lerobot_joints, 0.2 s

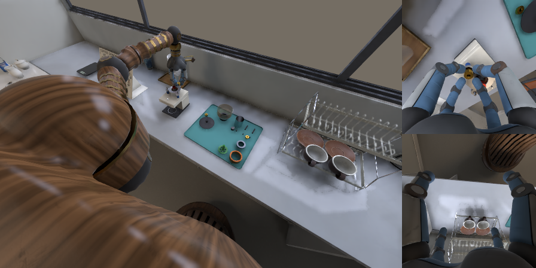R joints 102 97 -63 135 115 -104 -15, 365 -469 1303, 0 0 -100, 61 79 0, 195, tips 0 -110 179, 109 0 179, 0 109 179, -109 0 179. L joints 65 84 -86 64 84 -95 95, 704 668 1078, -8 0 -100, 9 -100 0, 31, tips 0 25 179, 25 0 179, 0 -25 179, -25 0 179. Torso joints 423. Base. Camera 94 42 1656, 47 33 -82, 57 -82 0
{"right_j1.pos": 102.2, "right_j2.pos": 96.9, "right_j3.pos": -62.9, "right_j4.pos": 135.0, "right_j5.pos": 114.6, "right_j6.pos": -103.6, "right_j7.pos": -15.2, "right_grip.pos": 100, "right_thumb_x.pos": 0.0, "right_thumb_y.pos": -109.6, "right_thumb_z.pos": 178.9, "right_index_x.pos": 109.4, "right_index_y.pos": 0.0, "right_index_z.pos": 179.0, "right_middle_x.pos": 0.0, "right_middle_y.pos": 109.4, "right_middle_z.pos": 179.0, "right_ring_x.pos": -109.4, "right_ring_y.pos": 0.0, "right_ring_z.pos": 179.0, "left_j1.pos": 64.6, "left_j2.pos": 84.4, "left_j3.pos": -86.2, "left_j4.pos": 64.4, "left_j5.pos": 83.5, "left_j6.pos": -95.2, "left_j7.pos": 94.5, "left_grip.pos": 16, "left_thumb_x.pos": 0.0, "left_thumb_y.pos": 25.3, "left_thumb_z.pos": 178.8, "left_index_x.pos": 24.8, "left_index_y.pos": -0.1, "left_index_z.pos": 179.2, "left_middle_x.pos": 0.4, "left_middle_y.pos": -25.0, "left_middle_z.pos": 178.9, "left_ring_x.pos": -25.3, "left_ring_y.pos": -0.2, "left_ring_z.pos": 179.0, "t1.pos": 422.7, "forward.pos": 0.0, "left.pos": 0.0, "turn_left.pos": 0.0}

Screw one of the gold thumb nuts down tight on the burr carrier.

{"right_j1.pos": 102.3, "right_j2.pos": 96.9, "right_j3.pos": -62.9, "right_j4.pos": 135.0, "right_j5.pos": 114.6, "right_j6.pos": -103.6, "right_j7.pos": -15.2, "right_grip.pos": 100, "right_thumb_x.pos": 0.0, "right_thumb_y.pos": -109.6, "right_thumb_z.pos": 178.9, "right_index_x.pos": 109.4, "right_index_y.pos": 0.0, "right_index_z.pos": 179.0, "right_middle_x.pos": 0.0, "right_middle_y.pos": 109.4, "right_middle_z.pos": 179.0, "right_ring_x.pos": -109.4, "right_ring_y.pos": 0.0, "right_ring_z.pos": 179.0, "left_j1.pos": 64.6, "left_j2.pos": 84.1, "left_j3.pos": -85.9, "left_j4.pos": 64.4, "left_j5.pos": 83.1, "left_j6.pos": -95.2, "left_j7.pos": 117.5, "left_grip.pos": 16, "left_thumb_x.pos": 0.0, "left_thumb_y.pos": 24.9, "left_thumb_z.pos": 178.8, "left_index_x.pos": 24.8, "left_index_y.pos": -0.2, "left_index_z.pos": 179.2, "left_middle_x.pos": 0.5, "left_middle_y.pos": -25.1, "left_middle_z.pos": 179.3, "left_ring_x.pos": -25.4, "left_ring_y.pos": -0.2, "left_ring_z.pos": 179.0, "t1.pos": 422.7, "forward.pos": 0.0, "left.pos": 0.0, "turn_left.pos": 0.0}
